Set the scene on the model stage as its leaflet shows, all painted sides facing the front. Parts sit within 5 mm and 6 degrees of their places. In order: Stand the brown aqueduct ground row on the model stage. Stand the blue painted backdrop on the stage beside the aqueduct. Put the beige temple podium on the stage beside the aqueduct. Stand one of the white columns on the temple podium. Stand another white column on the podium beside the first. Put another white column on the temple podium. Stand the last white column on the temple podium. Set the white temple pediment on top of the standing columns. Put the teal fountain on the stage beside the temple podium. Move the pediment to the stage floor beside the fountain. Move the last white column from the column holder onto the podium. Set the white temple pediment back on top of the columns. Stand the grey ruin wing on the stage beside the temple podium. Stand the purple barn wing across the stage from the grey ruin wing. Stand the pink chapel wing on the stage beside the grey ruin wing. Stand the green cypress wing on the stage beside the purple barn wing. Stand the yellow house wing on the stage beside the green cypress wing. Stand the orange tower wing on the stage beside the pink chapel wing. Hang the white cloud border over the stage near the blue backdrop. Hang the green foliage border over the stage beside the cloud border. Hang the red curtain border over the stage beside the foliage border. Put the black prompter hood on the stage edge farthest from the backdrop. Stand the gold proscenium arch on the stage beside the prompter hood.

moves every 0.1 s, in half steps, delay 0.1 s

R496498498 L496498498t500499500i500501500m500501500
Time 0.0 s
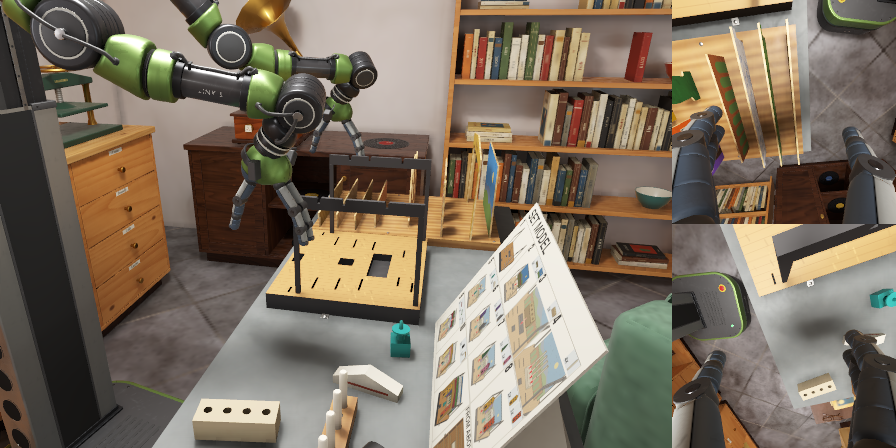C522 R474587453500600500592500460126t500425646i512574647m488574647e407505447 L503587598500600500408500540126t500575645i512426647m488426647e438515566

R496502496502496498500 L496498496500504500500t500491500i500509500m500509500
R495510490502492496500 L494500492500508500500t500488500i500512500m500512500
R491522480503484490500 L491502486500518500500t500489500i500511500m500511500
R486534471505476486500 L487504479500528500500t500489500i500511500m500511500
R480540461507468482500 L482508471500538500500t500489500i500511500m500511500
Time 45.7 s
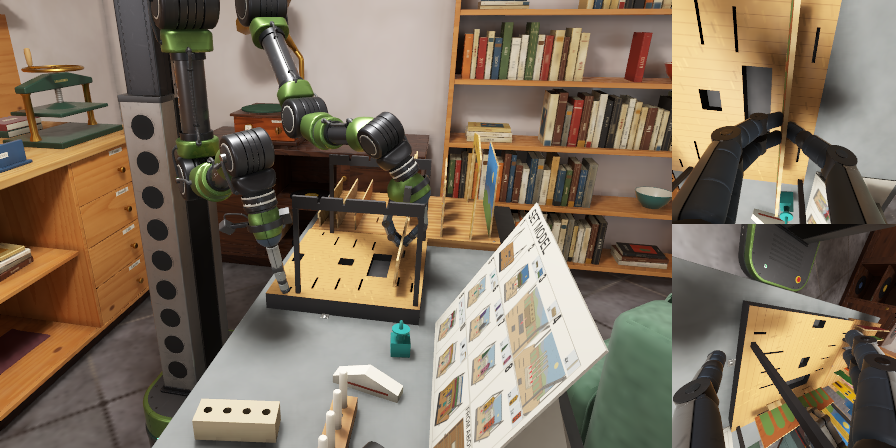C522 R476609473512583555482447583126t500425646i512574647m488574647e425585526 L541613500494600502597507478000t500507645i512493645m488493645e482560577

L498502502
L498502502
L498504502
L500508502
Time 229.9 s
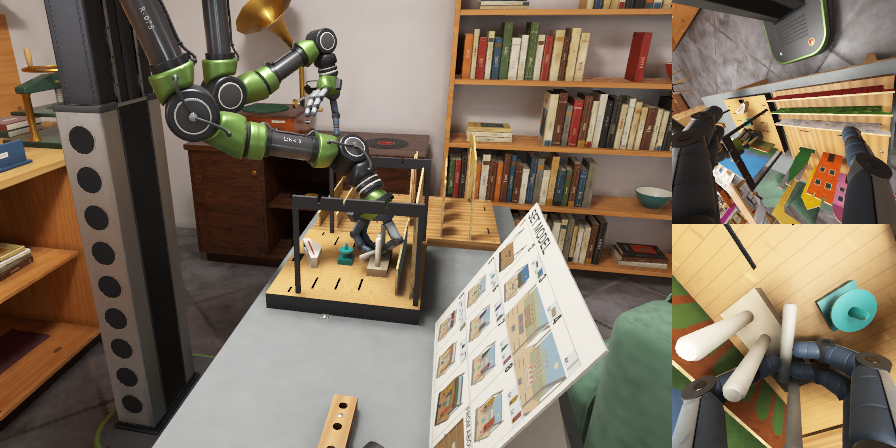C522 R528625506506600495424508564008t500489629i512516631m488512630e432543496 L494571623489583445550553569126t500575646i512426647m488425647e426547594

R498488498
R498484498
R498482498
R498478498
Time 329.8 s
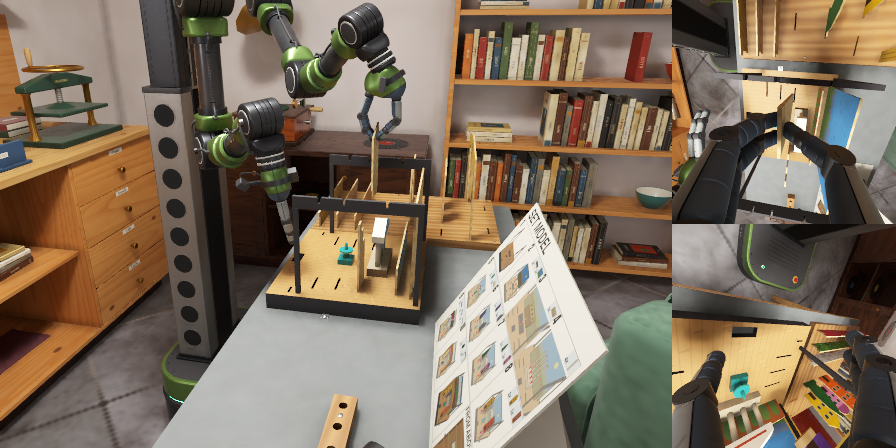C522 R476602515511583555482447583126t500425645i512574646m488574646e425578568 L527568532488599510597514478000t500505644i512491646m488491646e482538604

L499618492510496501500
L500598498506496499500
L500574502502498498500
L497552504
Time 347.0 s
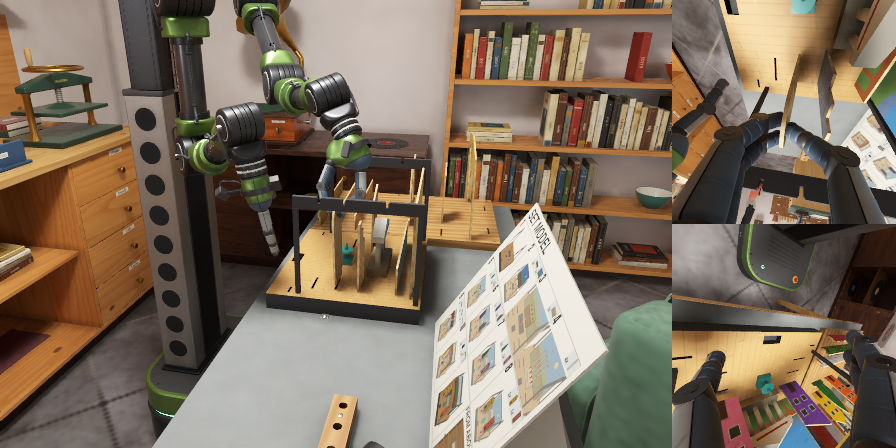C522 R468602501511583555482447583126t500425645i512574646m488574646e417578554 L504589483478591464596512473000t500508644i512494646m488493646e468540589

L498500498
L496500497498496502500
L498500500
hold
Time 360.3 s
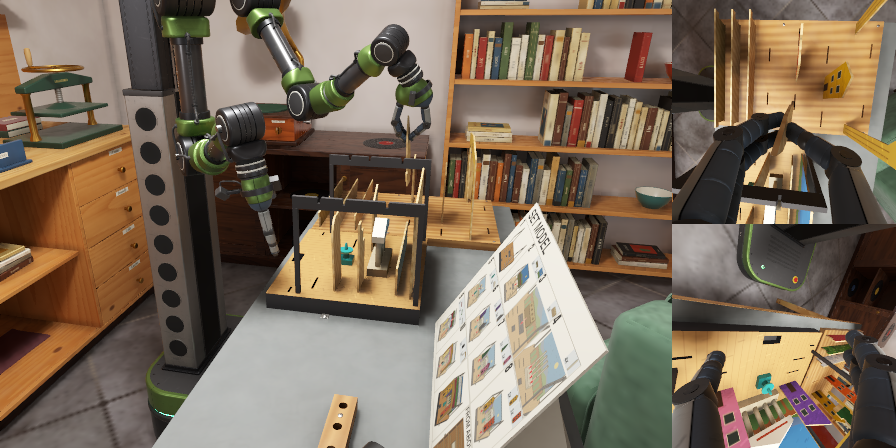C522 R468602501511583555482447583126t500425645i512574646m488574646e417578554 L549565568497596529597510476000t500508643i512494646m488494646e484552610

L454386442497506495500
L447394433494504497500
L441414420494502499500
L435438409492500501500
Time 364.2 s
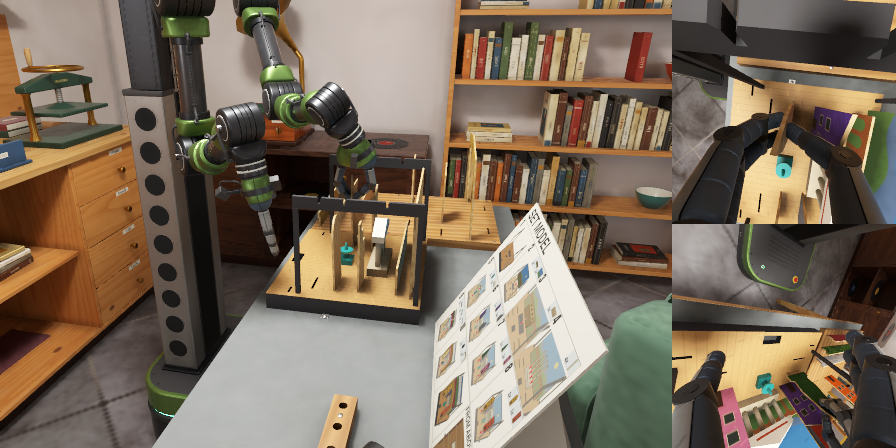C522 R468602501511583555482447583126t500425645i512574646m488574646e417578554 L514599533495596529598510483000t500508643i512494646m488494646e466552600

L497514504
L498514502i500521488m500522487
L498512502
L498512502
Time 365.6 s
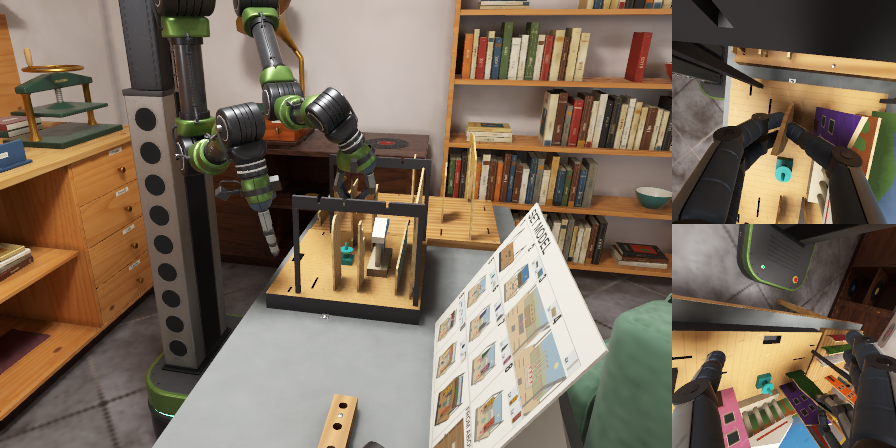C522 R468602501511583555482447583126t500425645i512574646m488574646e417578554 L514601533495596529598510484000t500510644i512493646m488493646e466553600

Lt500503499i500497499m500497499
Lt500507500i500491500m500491500
Lt500511501i500490501m500489501
Lt500509501i500491501m500491501
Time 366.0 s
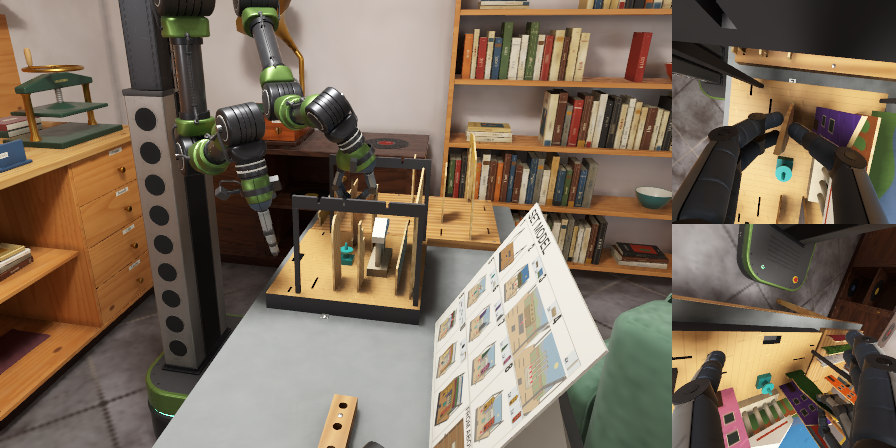C522 R468602501511583555482447583126t500425645i512574646m488574646e417578554 L514601533495596529598510483011t500516644i512488646m488488646e466553600

Lt500503501
hold
Lm500499500
L497496504i500499500
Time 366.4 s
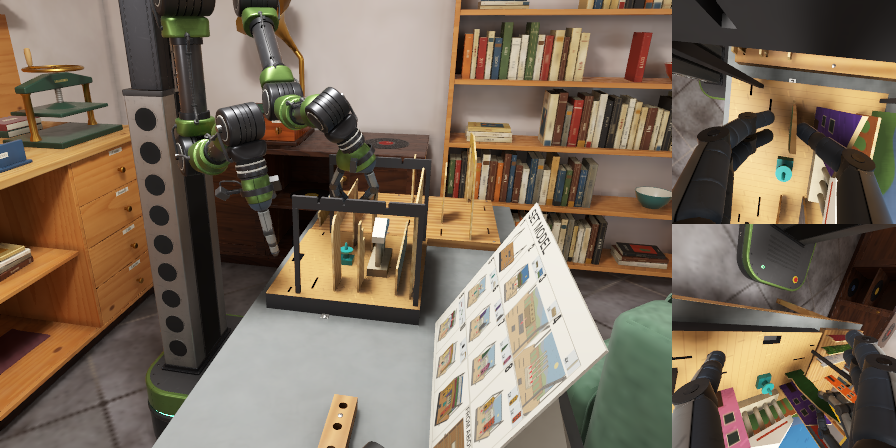C522 R468602501511583555482447583126t500425645i512574646m488574646e417578554 L514601533495596529598510483023t500521645i512481647m488481647e466553600

L497490504
L497476504
L500458502
L500434502
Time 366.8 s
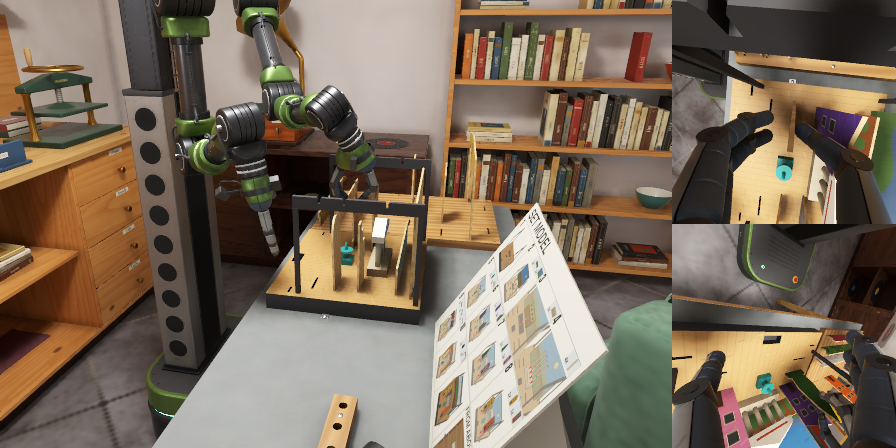C522 R468602501511583555482447583126t500425645i512574646m488574646e417578554 L513599534495596529598510483023t500521645i512480647m488481647e466553600

L503414505
L508398511
L525394522502500502500
L545394537504500503500
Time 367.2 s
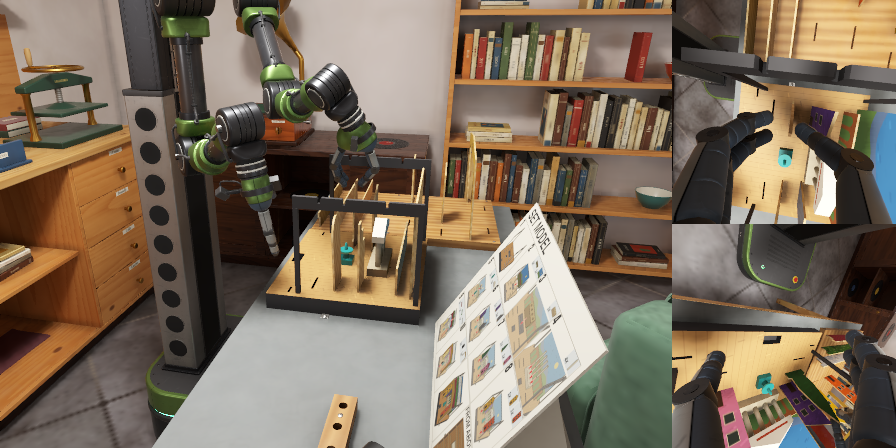C522 R468602501511583555482447583126t500425645i512574646m488574646e417578554 L514585534495596529598510483023t500521645i512480647m488481647e468550598

L569410553503500505500
L587432568
L598458576502498502500
L603480582
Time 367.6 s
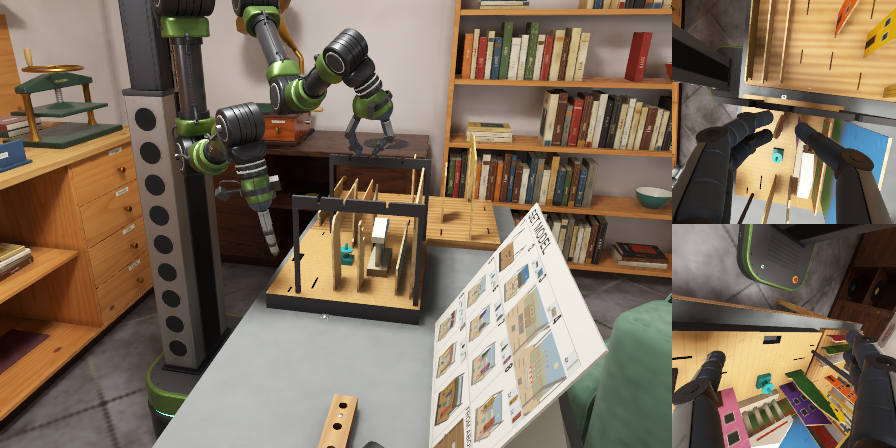C522 R468602501511583555482447583126t500425645i512574646m488574646e417578554 L527570543493595530598513484023t500521645i512480647m488481647e476548600

L604498585
L604510585
L604520585500500500500
L603524584
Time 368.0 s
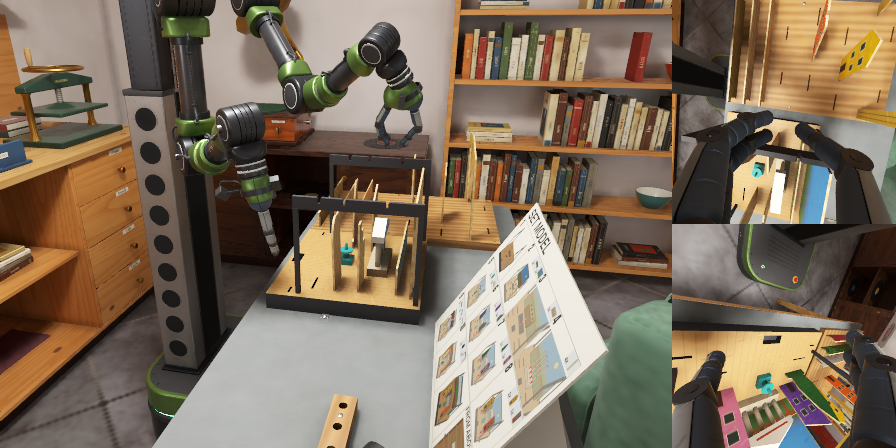C522 R468602501511583555482447583126t500425645i512574646m488574646e417578554 L545570557492595530598513484023t500521645i512480647m488481647e484549606

L603530584
L601536582
L599540580498500500500
L595546579
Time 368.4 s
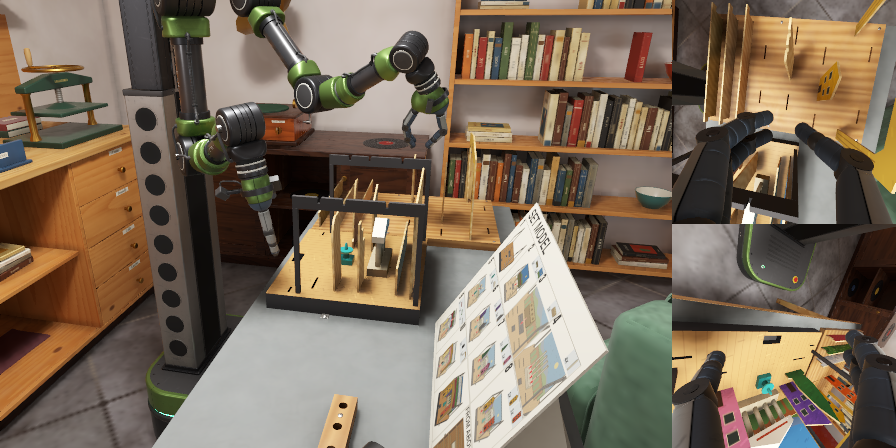C522 R468602501511583555482447583126t500425645i512574646m488574646e417578554 L563575571492595530598514484023t500521645i512480647m488481647e492549613

L586550572
L568556559498502498500
L546560541
L523566524
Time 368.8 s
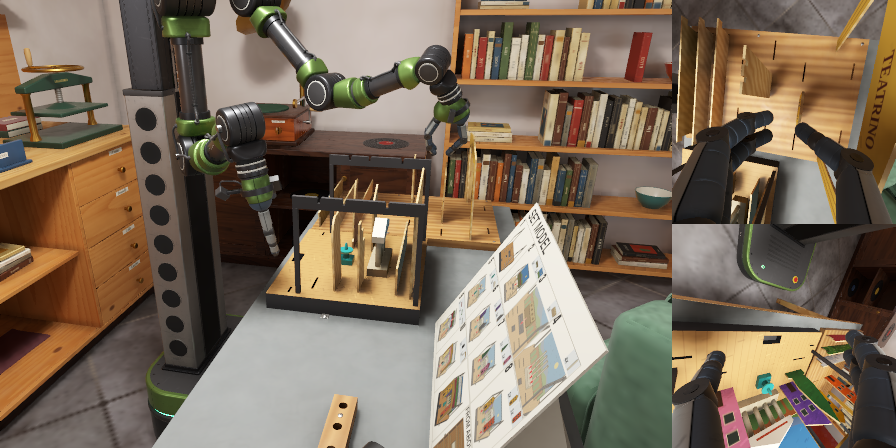C522 R468602501511583555482447583126t500425645i512574646m488574646e417578554 L577584582491595530598514484023t500521645i512480647m488481647e497549619

L507562509498500498500
L500552502
L498534502
L498518502
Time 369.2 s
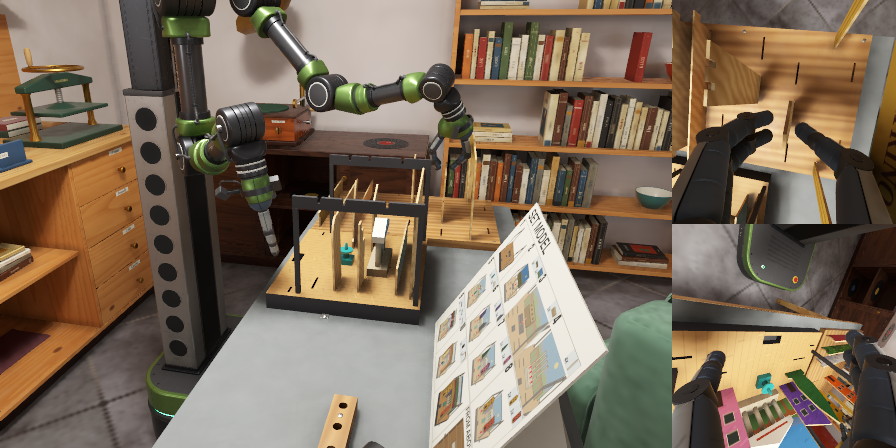C522 R468602501511583555482447583126t500425645i512574646m488574646e417578554 L579595584492595529598513484023t500521645i512480647m488481647e496550620

hold
hold
hold
Lt500495500i500505500m500505500
hold
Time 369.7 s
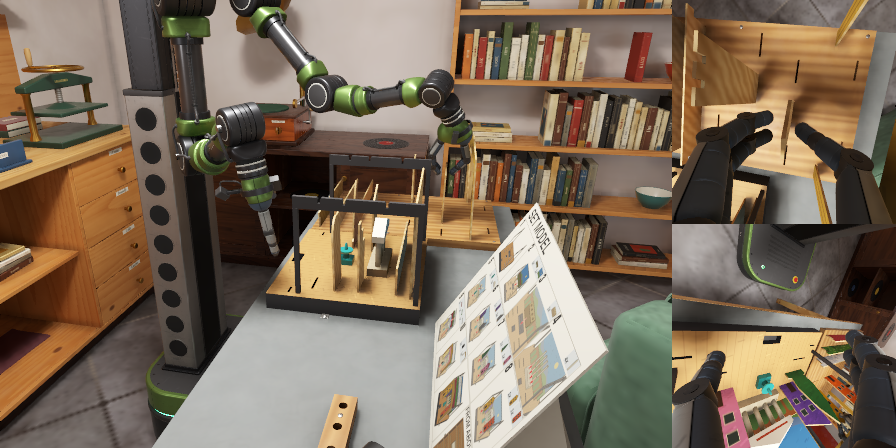C522 R468602501511583555482447583126t500425645i512574646m488574646e417578554 L579596584492595529598513484023t500521645i512480647m488481647e496550620

L499500504t500495500i500505500m500505500
Lt500495500i500505500m500505500
Lt500495500i500505500m500505500
L498498502t500495500i500505500m500505500
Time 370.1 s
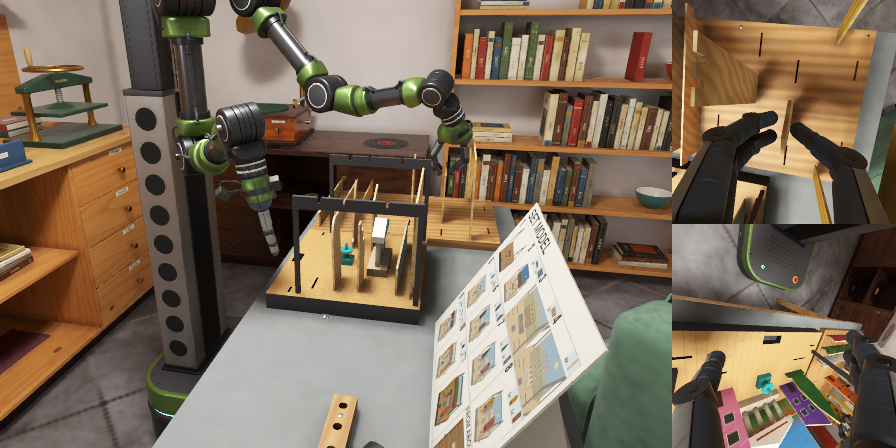C522 R468602501511583555482447583126t500425645i512574646m488574646e417578554 L579597584492595529598513484010t500514645i512486647m488487647e496550621

Lt500495500i500505500m500506500
Lt500495500i500505500m500505500
Lt500495500i500505500m500506500
Lt500496498i500503498m500504498
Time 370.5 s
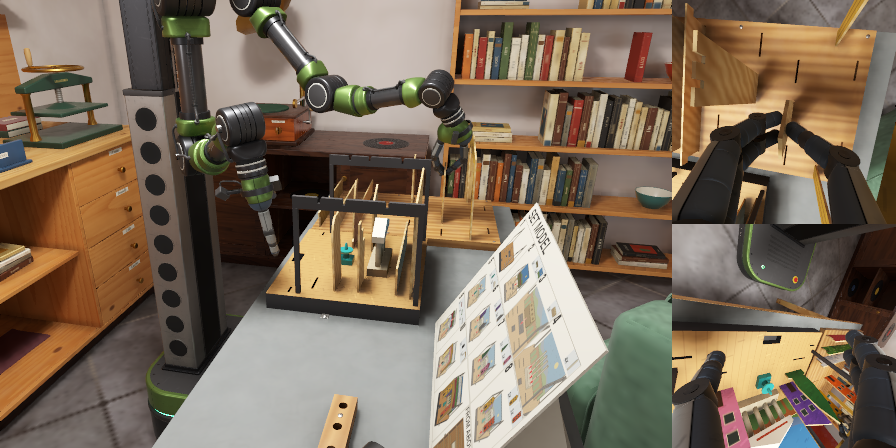C522 R468602501511583555482447583126t500425645i512574646m488574646e417578554 L579596584492595529598513484001t500509646i512491647m488491648e496550620

Lt500486492i500511494m500512494
Lt500476485i500519490m500520489
L499492504t500473483i500521489m500523488
L497478504i500521489m500522488
L495460503498500502500
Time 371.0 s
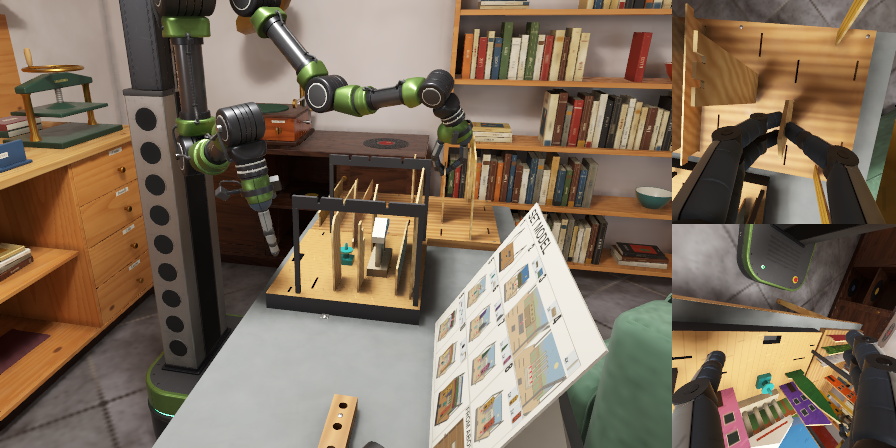C522 R468602501511583555482447583126t500425645i512574646m488574646e417578554 L579596584492595529598513484000t500507644i512492646m488493647e496550620

L491442503495500503500
L475434502490502511500t500475485
L445432500483506518500
L415438499476510525500
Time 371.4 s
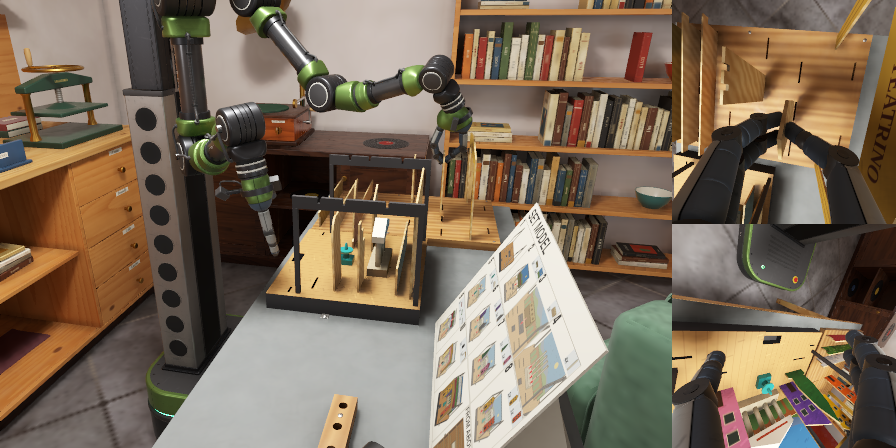C522 R468602501511583555482447583126t500425645i512574646m488574646e417578554 L576585584488596524597517482000t500507644i512492646m488493647e496550621

L393446500471514530500
L383452500469516532500
L381460500469520532500
L383464498469522530500
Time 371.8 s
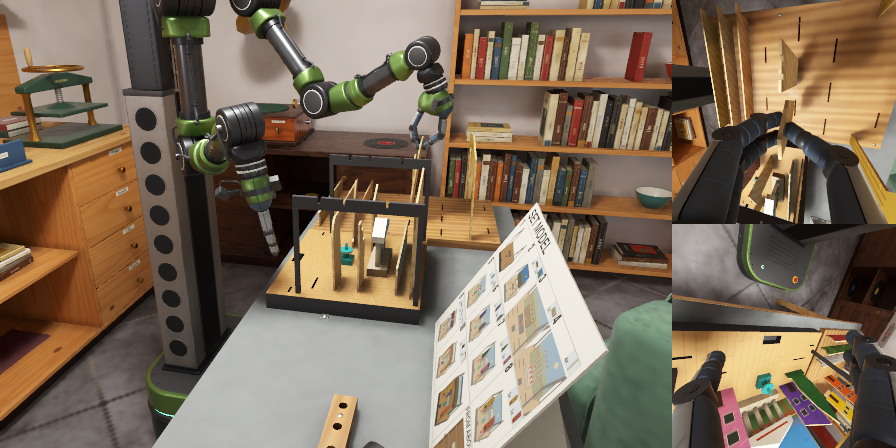C522 R468602501511583555482447583126t500425645i512574646m488574646e417578554 L557577583474596509591528470000t500507644i512492646m488493647e491557626

L389468497468526527500
L393470496468528523500
L398472493468530522500
L399470487469530520500
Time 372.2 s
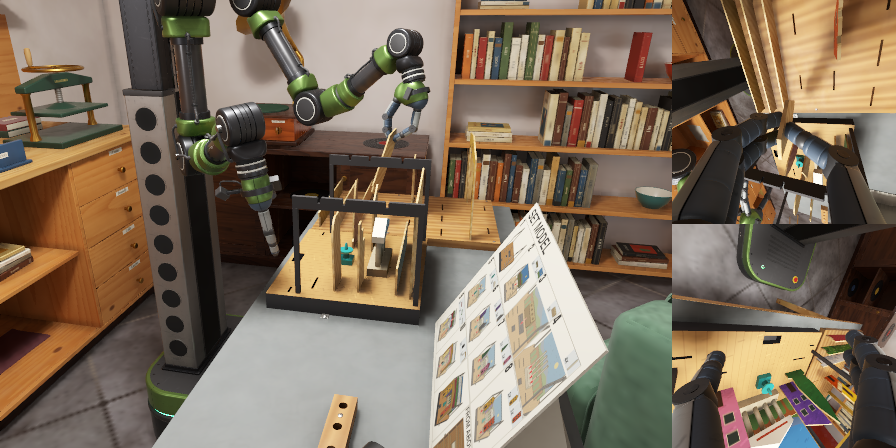C522 R468602501511583555482447583126t500425645i512574646m488574646e418578554 L538572581461592497580532450000t500507644i512492646m488493647e485563631

L398468478467530517500
L396464468467528517500
L394456452469524516500
L398450436476518514500m500523487
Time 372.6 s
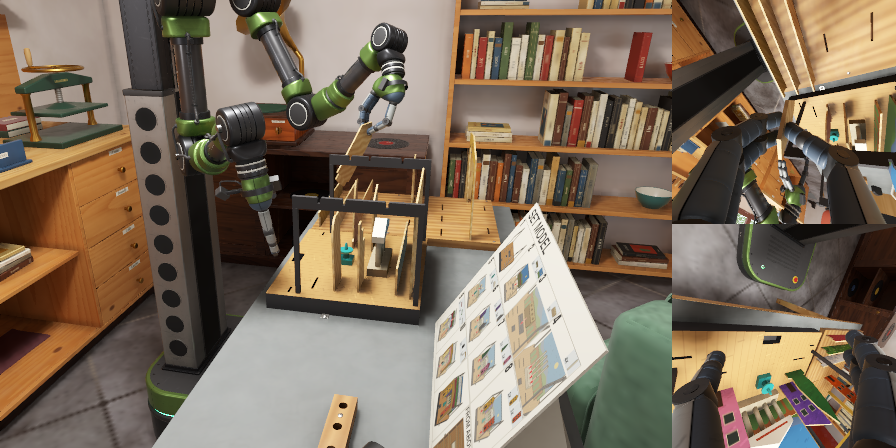C522 R468602501511583555482447583126t500425645i512574646m488574646e418578554 L520566576452587487568528432000t500507644i512492646m488493647e480566633

L405450419484510512500
L415456404495502505500
L429468392507492497500
L444482392518484489500
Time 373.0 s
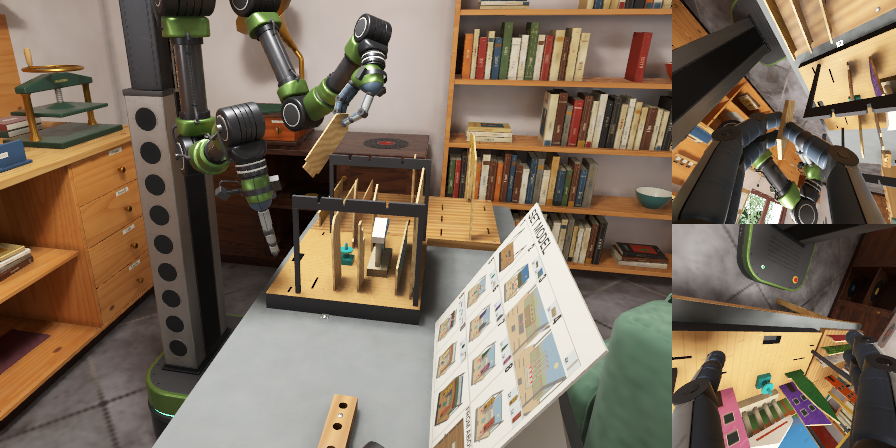C522 R468602501511583555482447583126t500425645i512574646m488574646e418578554 L506558560449584485565527429000t500507644i512492646m488493646e477564625

L460500403525480484500
L474514417530476478500
L486524435532476477500
L491530450532476475500
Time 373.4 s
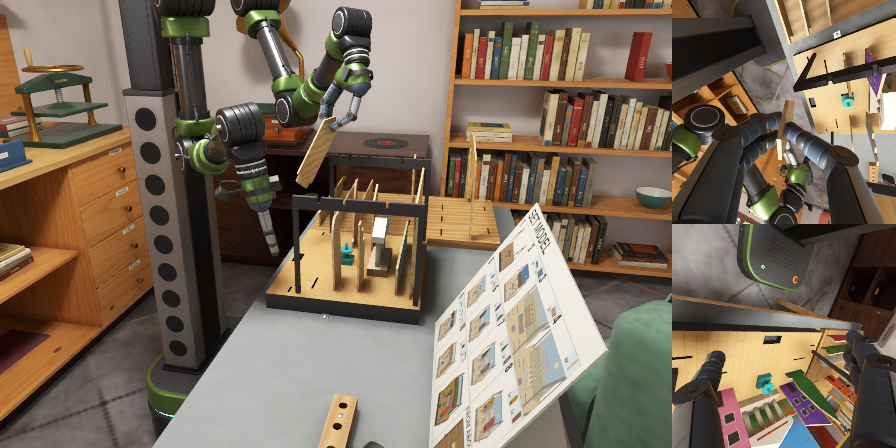C522 R468602501511583555482447583126t500425645i512574646m488574646e417578554 L501560545460591494576530442000t500507644i512492646m488493646e473560613

L496534463530476474500
L498536471531476472500
L499540480529476472500
L500542486529476472500
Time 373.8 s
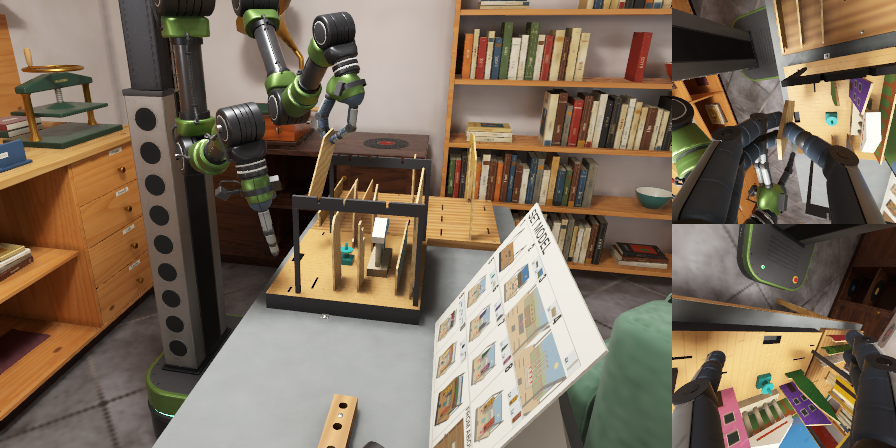C522 R468602501511583555482447583126t500425645i512574646m488574646e417578554 L501566539474596507588527460000t500507644i512492646m488493646e468557606

L501546492529476472500
L501550496529476472500
L500554500527478472500
L500556502522482475500
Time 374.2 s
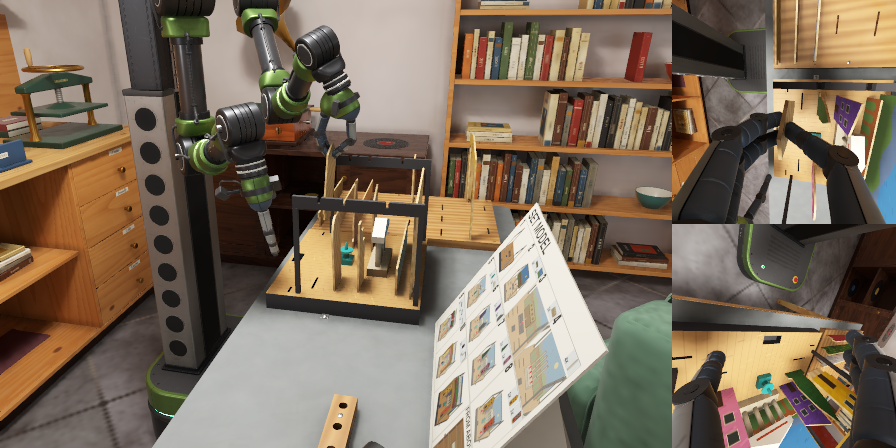C522 R468602501511583555482447583126t500425645i512574646m488574646e417578554 L502575538488597521596517477000t500507644i512492646m488493646e463556603

L499558504517486480500
L499556504512492488500
L497548504
L498534502
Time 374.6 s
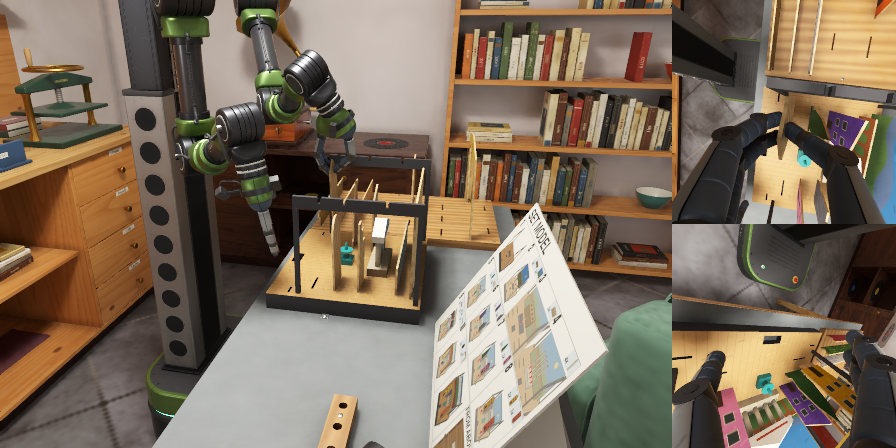C522 R468602501511583555482447583126t500425645i512574646m488574646e417578554 L502585538495596529598510484000t500507644i512492646m488493646e461557603

L498518502
hold
hold
Lt500476486i500522488
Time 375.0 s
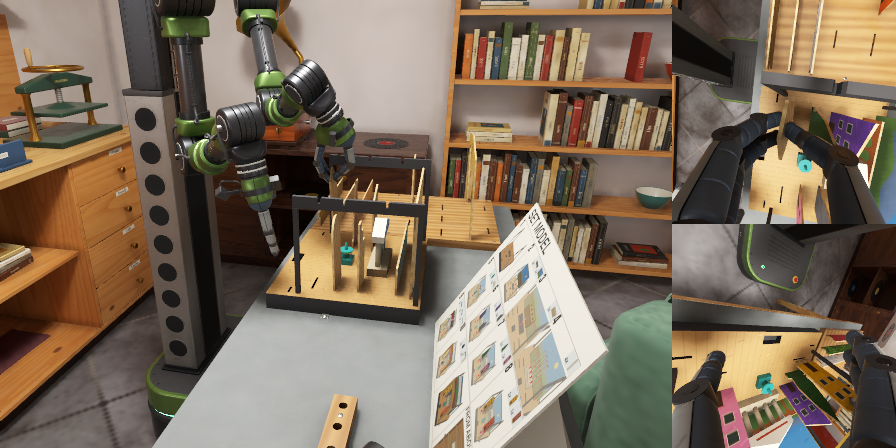C522 R468602501511583555482447583126t500425645i512574646m488574646e417578554 L502587538495596529598510484000t500507644i512492646m488493646e461557603

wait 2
L500500502
L498504500
L496506499
L496506499
L498504502
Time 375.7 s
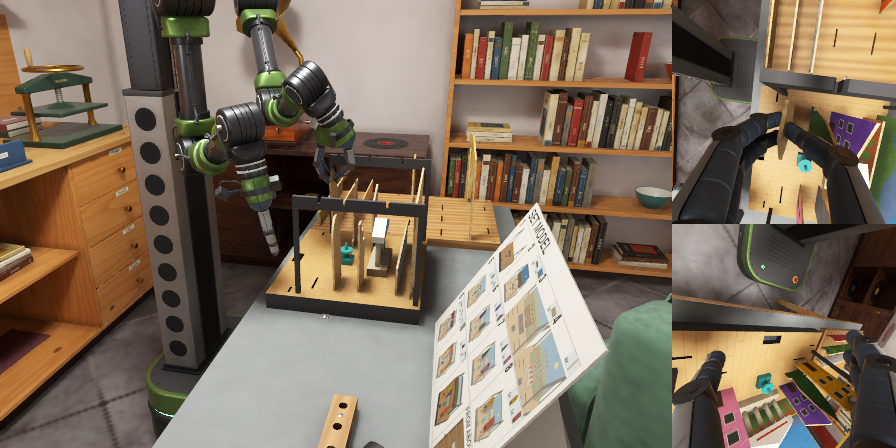C522 R468602501511583555482447583126t500425645i512574646m488574646e417578554 L502588538495596529598510484000t500507644i512492646m488493646e460557603

L498504502
hold
L498502502
L500502502
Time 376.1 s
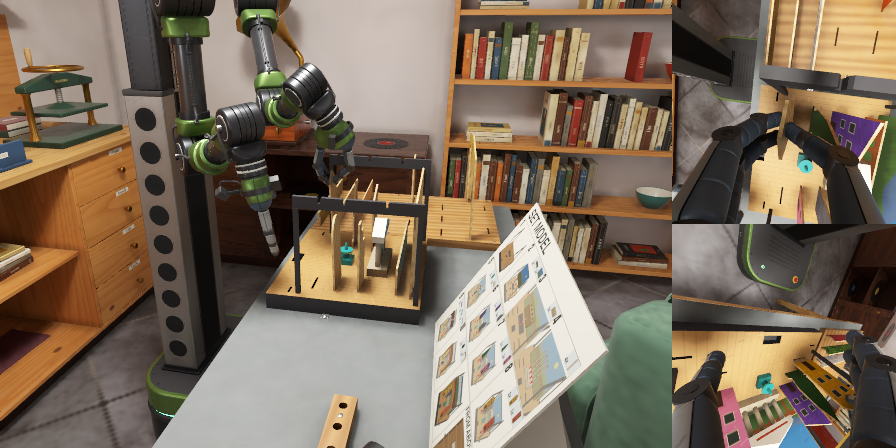C522 R468602501511583555482447583126t500425645i512574646m488574646e417578554 L502589537495596529598510484000t500507644i512492646m488493646e460557603

L500504502
L500504502
L499508504
L499510504
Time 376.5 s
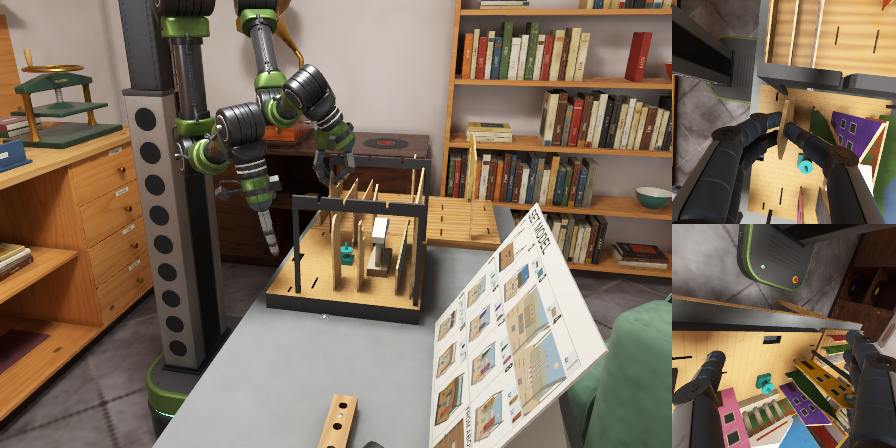C522 R468602501511583555482447583126t500425645i512574646m488574646e417578554 L502590537495596529598510484000t500507644i512492646m488493646e460557603

L500512502
L500512502500502502500
L500512502
L500512502
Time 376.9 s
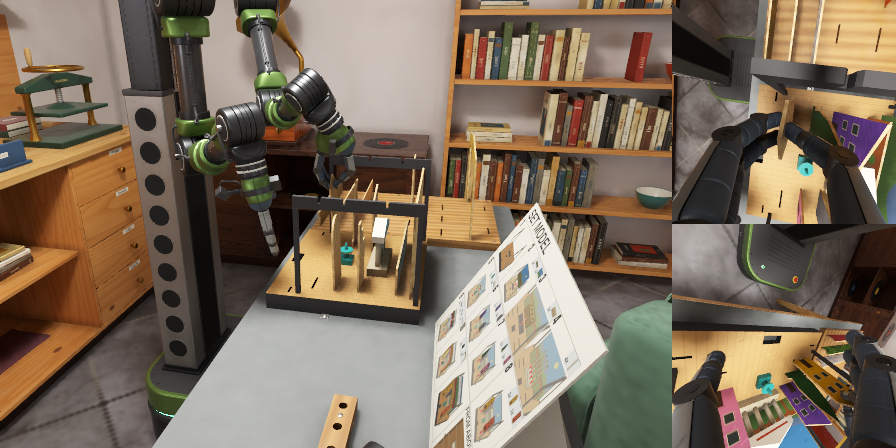C522 R468602501511583555482447583126t500425645i512574646m488574646e417578554 L502592537495596529598511483000t500507644i512492646m488493646e460558604

L500512502
L500510502
hold
L498498502
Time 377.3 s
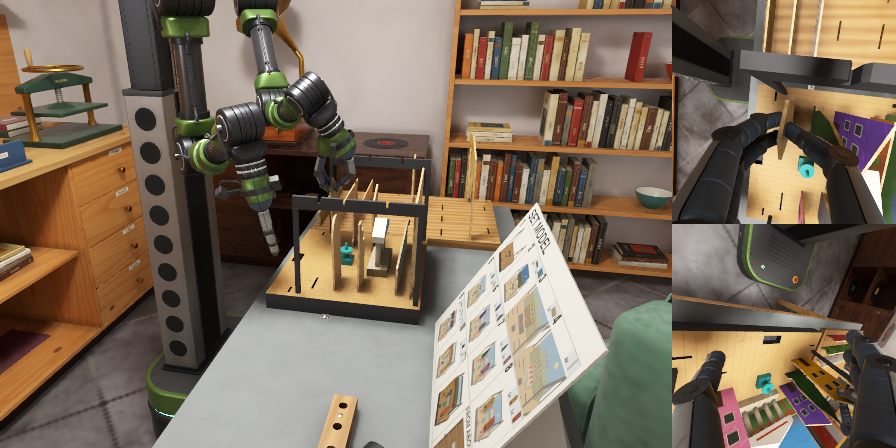C522 R468602501511583555482447583126t500425645i512574646m488574646e417578554 L502594537494596529598511483000t500507644i512493646m488493646e461558604

L497498504
hold
hold
hold
hold
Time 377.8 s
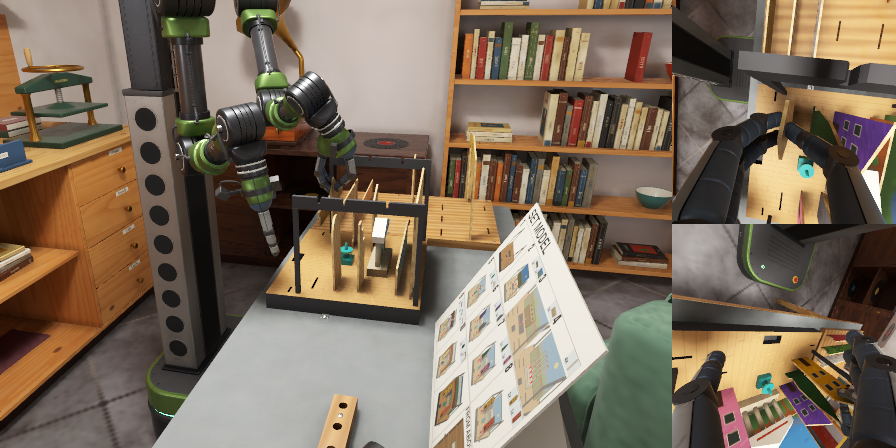C522 R468602501511583555482447583126t500425645i512574646m488574646e417578554 L502594537494596529598511483000t500508645i512492646m488493646e461558604

Lt500483491i500516492m500517491
Lt500495498i500505498m500505498
Lt500501500i500499500m500499500
Lt500502500i500498500m500498500
Lt500503500i500497500m500497500
Lt500503500i500495500m500495500
Lt500511500i500490500m500489500
Lt500512500
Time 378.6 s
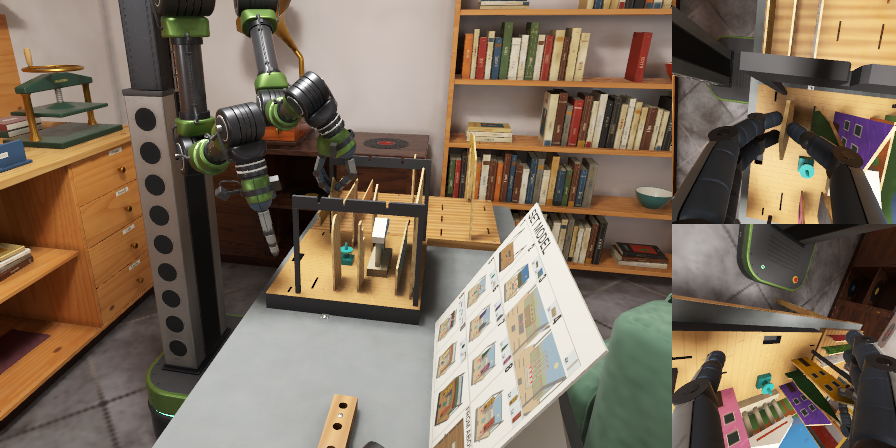C522 R468602501511583555482447583126t500425645i512574646m488574646e417578554 L502594537494596529598511483007t500513645i512488646m488489647e461558604

Lt500507500
hold
hold
L498496502
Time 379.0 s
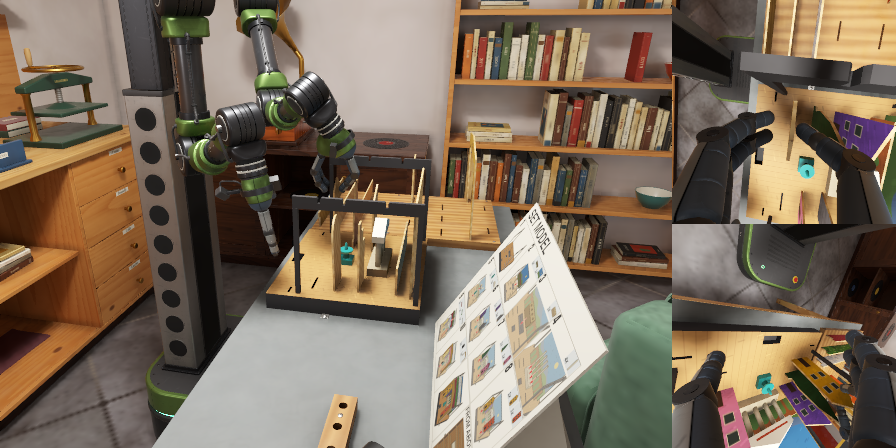C522 R468602501511583555482447583126t500425645i512574646m488574646e417578554 L502594537494596529598511483024t500522645i512481646m488480647e461558604

L498492502
L498482502
L499466504
L499444504
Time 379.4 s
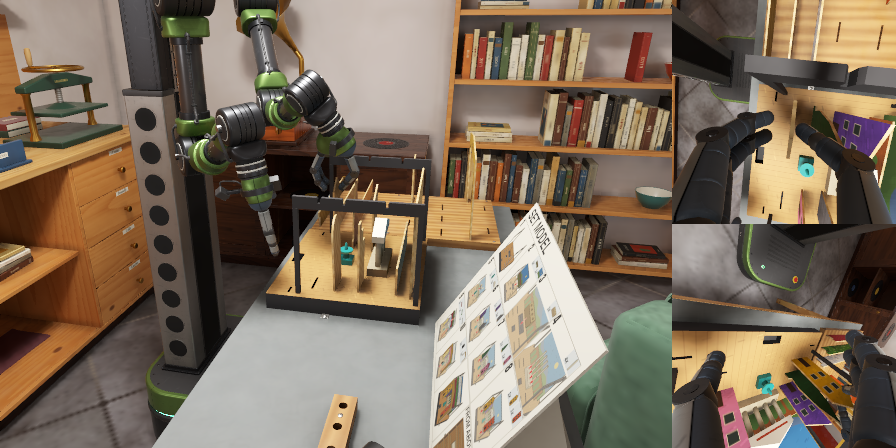C522 R468602501511583555482447583126t500425645i512574646m488574646e417578554 L502591537494596529598511483024t500521645i512481646m488480647e461557604

L503422507498500502500
L516408517490500502500
L535404534483500506500
L558420559476500509500
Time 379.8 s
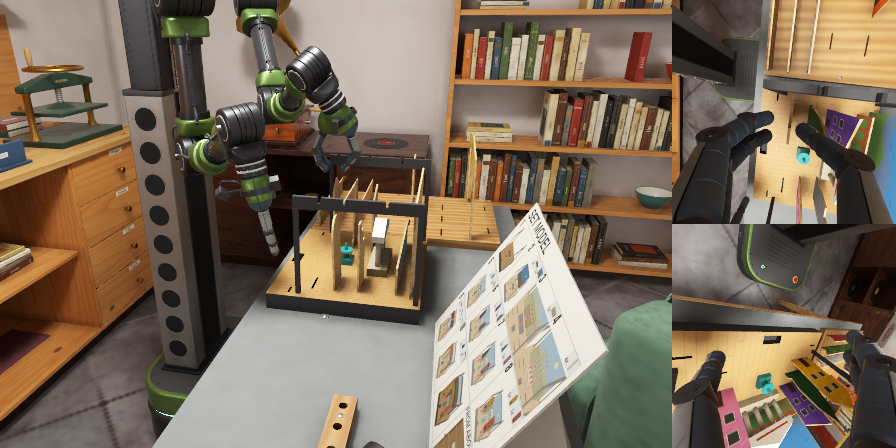C522 R468602501511583555482447583126t500425645i512574646m488574646e417578554 L505577539493597524598511482024t500521645i512481646m488480647e463556603

L577440578474498510500
L587466592474500508500
L588484598474500508500
L588502600475500506500
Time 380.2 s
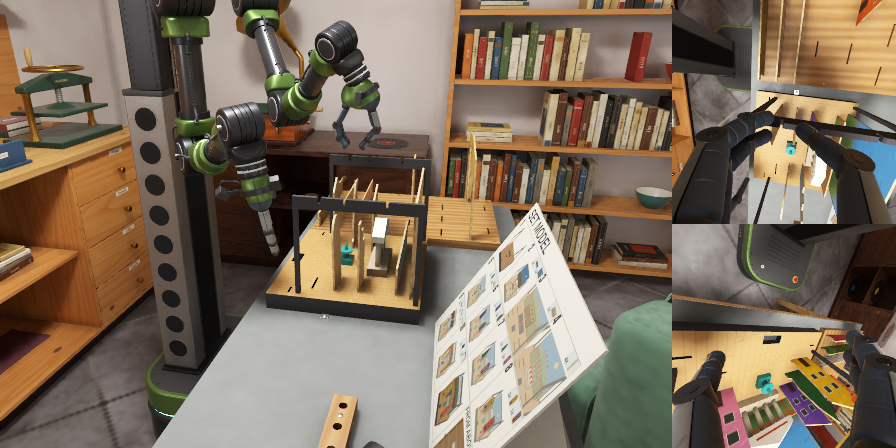C522 R468602501511583555482447583126t500425645i512574646m488574646e417578554 L519569553488599509597514481024t500521645i512481646m488480647e471560612

L586510602475500506500
L586518602477500507500
L584522602477500507500
L584526602475500504500
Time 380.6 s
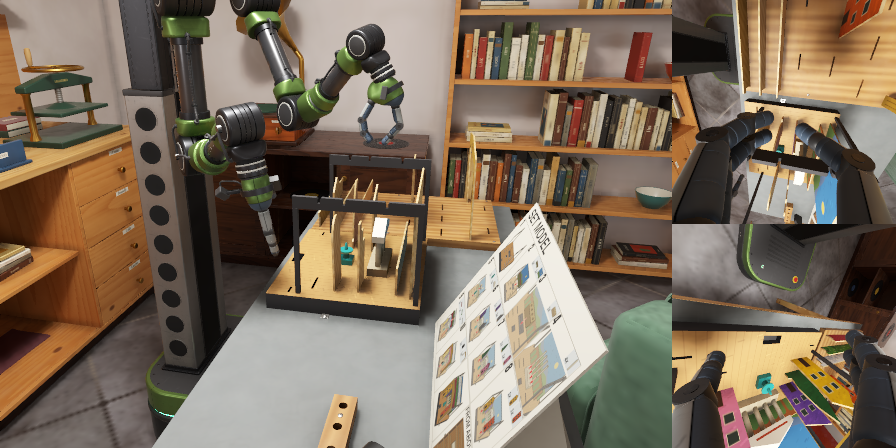C522 R468602501511583555482447583126t500425645i512574646m488574646e417578554 L534572570483598494596515478024t500521645i512481646m488480647e476565626

L582530601475500504500
L582534601475500504500
L580538601475500504500
L578544599475498504500
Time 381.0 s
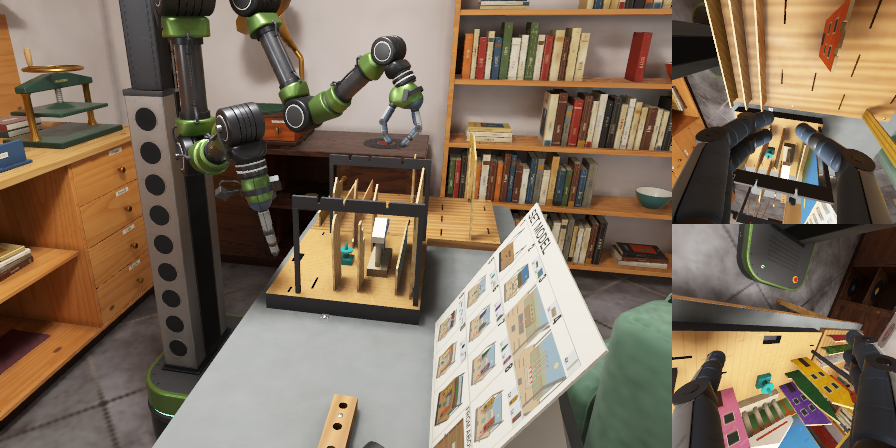C522 R468602501511583555482447583126t500425645i512574646m488574646e418578554 L548578587480596480596515476024t500521645i512481646m488480647e479568638

L571548592473498502500
L557552575475498502500
L540558555477500503500
L522562532
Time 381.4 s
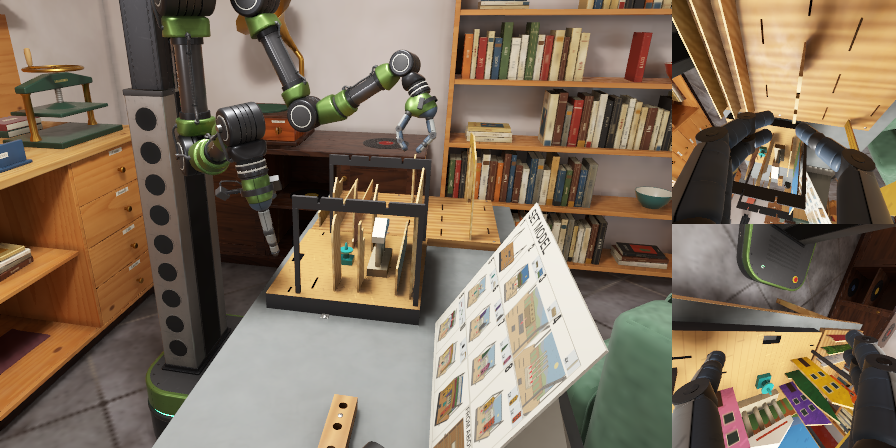C522 R468602501511583555482447583126t500425645i512574646m488574646e418578554 L559587600478591466596513475024t500521645i512481646m488480647e479570647

L510562514
L501552504
L498540502
L498522502
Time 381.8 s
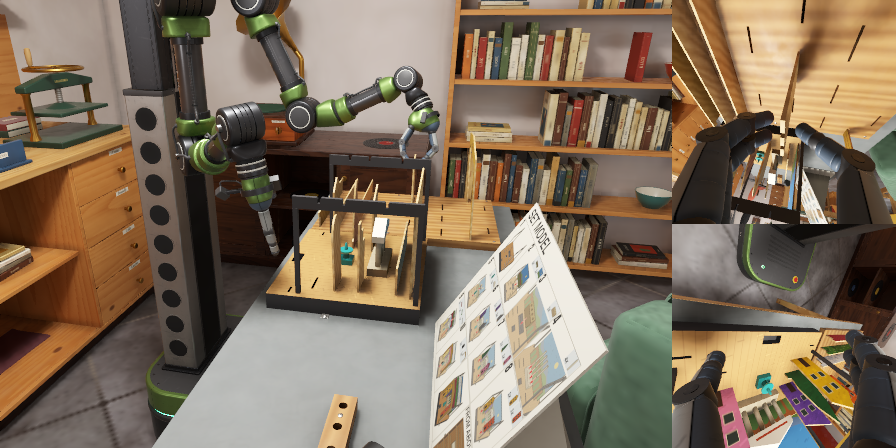C522 R468602501511583555482447583126t500425645i512574646m488574646e417578554 L560596601478590463596513474024t500521645i512481646m488480647e477571649

hold
hold
hold
Lt500496501i500504501m500505500
hold
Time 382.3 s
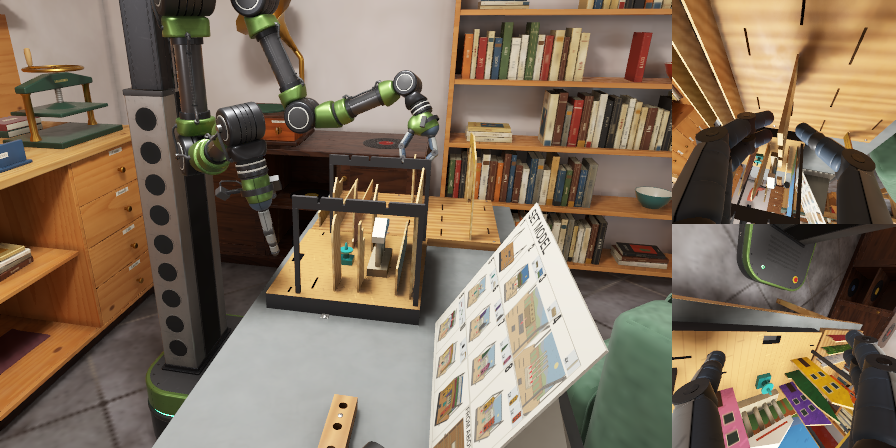C522 R468602501511583555482447583126t500425645i512574646m488574646e417578554 L560598601478590463596513474023t500521645i512481646m488481647e476571650

Lt500496500i500504500m500505500
Lt500495500i500506500m500505500
Lt500494500i500506500m500505500
Li500505500m500505500
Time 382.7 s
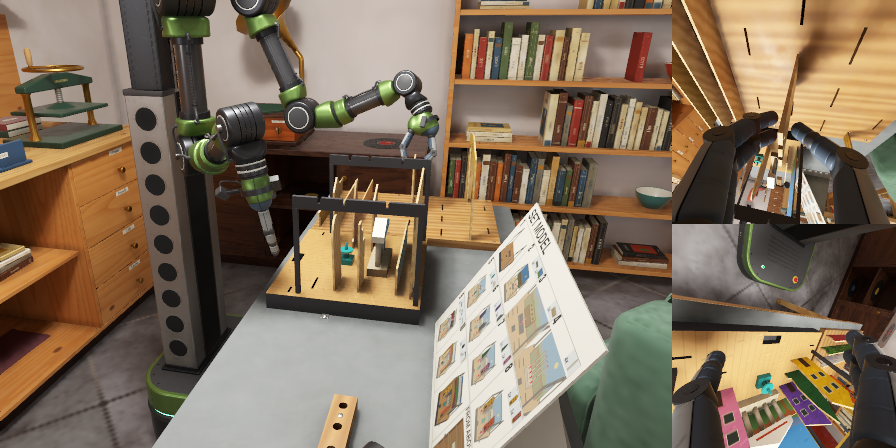C522 R468602501511583555482447583126t500425645i512574646m488574646e418578554 L560598601478590463596513474010t500515646i512487647m488487647e476571649

Lt500495500i500506500m500505500
Lt500494500i500506500m500505500
Lt500494500i500506500m500505500
Lt500498499i500502499m500501499
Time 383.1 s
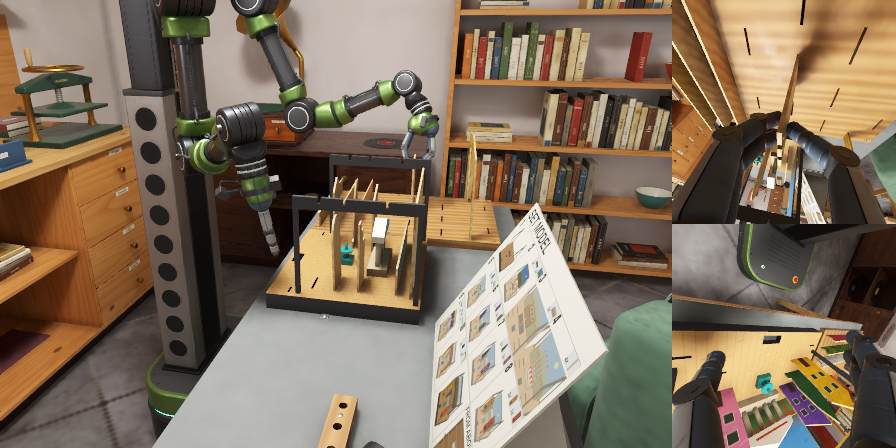C522 R468602501511583555482447583126t500425645i512574646m488574646e418578554 L560598601478590463596513474001t500510646i512492648m488491647e476571649

L498500500t500488493i500510494m500509495
Lt500478487i500518490m500517491
L498496500t500473482i500522487m500522488
L498484502t500475484i500522488m500521489
